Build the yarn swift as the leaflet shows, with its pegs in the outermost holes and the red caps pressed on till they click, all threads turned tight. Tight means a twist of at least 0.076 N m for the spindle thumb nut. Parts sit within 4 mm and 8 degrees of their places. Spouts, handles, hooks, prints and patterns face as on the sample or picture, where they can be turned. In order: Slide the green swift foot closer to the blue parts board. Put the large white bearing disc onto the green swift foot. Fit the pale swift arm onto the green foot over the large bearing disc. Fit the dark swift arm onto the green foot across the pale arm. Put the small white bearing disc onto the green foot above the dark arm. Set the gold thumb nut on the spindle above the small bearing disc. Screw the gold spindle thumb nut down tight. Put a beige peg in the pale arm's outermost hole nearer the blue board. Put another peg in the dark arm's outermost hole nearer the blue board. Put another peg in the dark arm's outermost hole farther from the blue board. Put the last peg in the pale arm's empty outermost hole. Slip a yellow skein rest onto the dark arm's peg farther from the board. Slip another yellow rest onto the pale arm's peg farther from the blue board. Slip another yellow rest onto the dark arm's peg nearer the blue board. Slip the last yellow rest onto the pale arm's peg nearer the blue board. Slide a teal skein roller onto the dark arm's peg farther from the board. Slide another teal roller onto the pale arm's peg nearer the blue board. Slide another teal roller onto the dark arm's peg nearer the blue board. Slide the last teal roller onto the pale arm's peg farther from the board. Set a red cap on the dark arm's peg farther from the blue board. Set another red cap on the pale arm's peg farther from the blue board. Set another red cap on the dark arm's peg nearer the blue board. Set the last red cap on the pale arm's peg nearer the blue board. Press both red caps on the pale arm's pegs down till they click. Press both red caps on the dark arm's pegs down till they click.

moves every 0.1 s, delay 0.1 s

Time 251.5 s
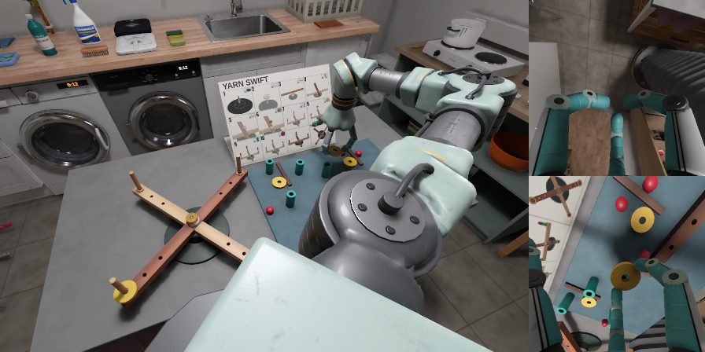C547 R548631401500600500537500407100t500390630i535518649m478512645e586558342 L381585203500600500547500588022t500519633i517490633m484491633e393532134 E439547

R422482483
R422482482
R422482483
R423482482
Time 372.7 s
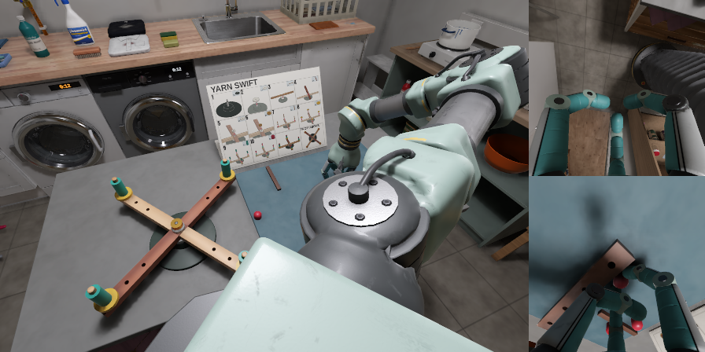C547 R557653387500600500443500582028t500529602i517508645m483507645e586548342 L381585203500600500547500588022t500519633i517490633m484491633e393532134 E439547

Rm508500497
hold
hold
R500492499
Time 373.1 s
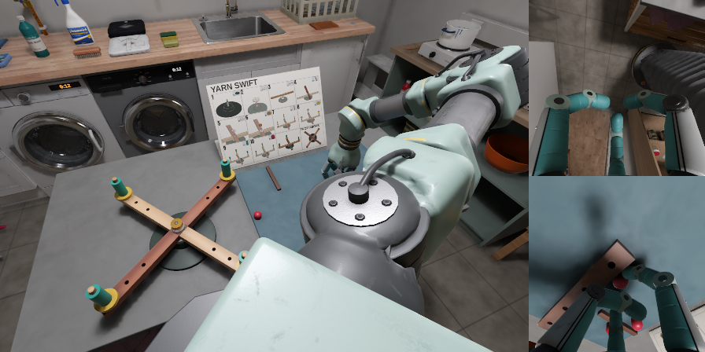C547 R558653387500600500443500582028t500529602i517508644m483508644e586548342 L381585203500600500547500588022t500519633i517490633m484491633e393532134 E439547

R499483498
R494468495500498501500
R487455490500495501500
R474449481500489500500e511480485
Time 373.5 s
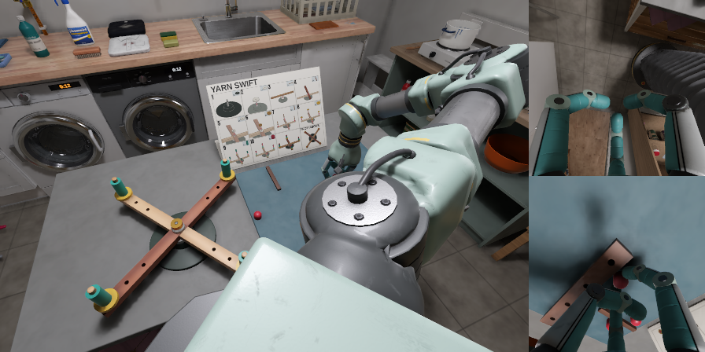C547 R557650386500600500443500582028t500528602i517508644m483508644e587547340 L381585203500600500547500588022t500519633i517490633m484491633e393532134 E439547

R461450472500484500500
R448458464500478500500
R441467459500475500500
R436476456500474500500
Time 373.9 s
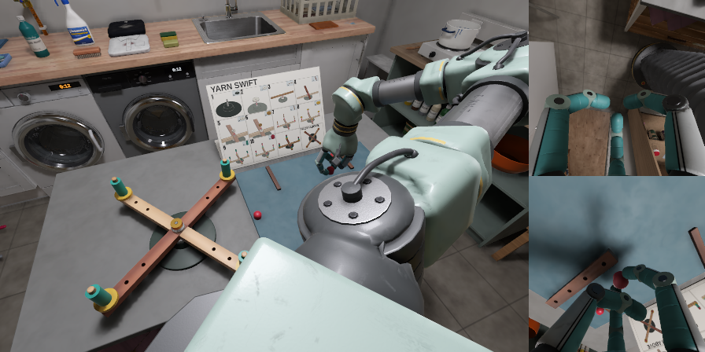C547 R545634379500600500430500572028t500529602i517508644m483508644e589540337 L381585203500600500547500588022t500519633i517490633m484491633e393532134 E439547

R435483455500473500500e483504519
R434486454500473500500e479513524
R434487455500472500500e474521529
R433487455500472501500e467526533
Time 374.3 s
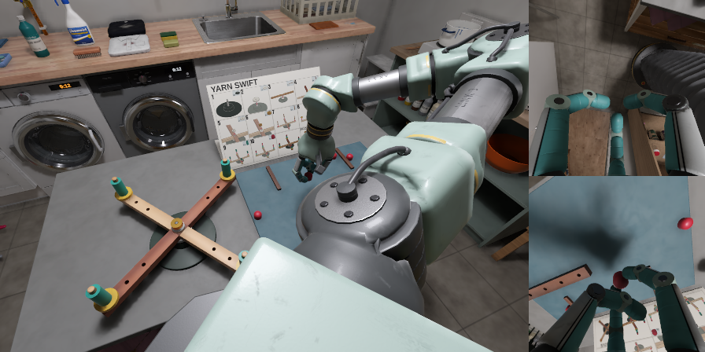C547 R526629366500600500413500549028t500528602i517508644m483508644e584542343 L381585203500600500547500588022t500519633i517490633m484491633e393532134 E439547

R433487454500472501500e459528537
R433487454500472501500e449528540
R434488454500473500500
R434488455500473500500
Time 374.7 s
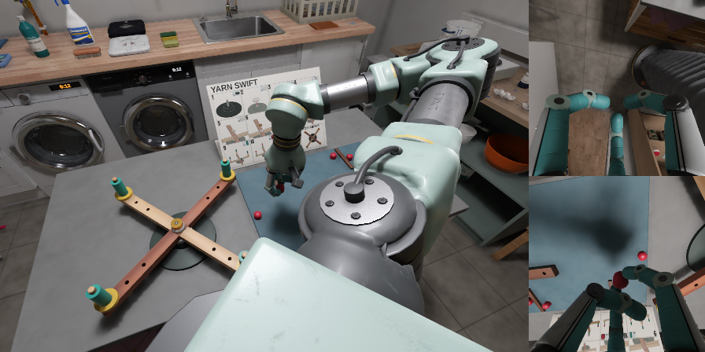C547 R508626354500600500403500526028t500529602i517508644m483508644e576548351 L381585203500600500547500588022t500519633i517490633m484491633e393532134 E439547

R434488455500473500500
R434487454500472500500
R434487454500472500500e404520529
R433487454500472500500e399516522
